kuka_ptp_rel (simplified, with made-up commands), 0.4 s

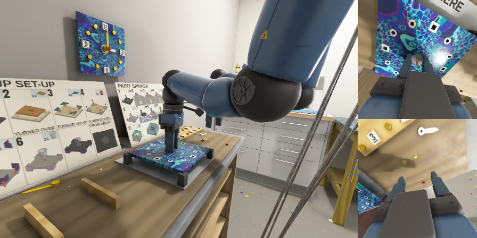R joints 18 -3 110 0 -107 0, 397 -317 950, 1 0 -100, -30 -95 0, 70. L joints -32 11 88 0 -99 44, 439 -6 918, 0 0 -100, 22 -98 0, 30. Torso joints 816. Base. Camera 145 461 1136, 49 -85 -21, -86 -51 5

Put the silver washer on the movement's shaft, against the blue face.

R: PTP_REL {A1 0.01, A2 -0.06, A3 0.08, A4 0.00, A5 0.00, A6 -0.01}
L: PTP_REL {A1 -0.01, A2 -0.05, A3 0.18, A4 -0.01, A5 -0.11, A6 0.01}
L: GRIP(45.7)
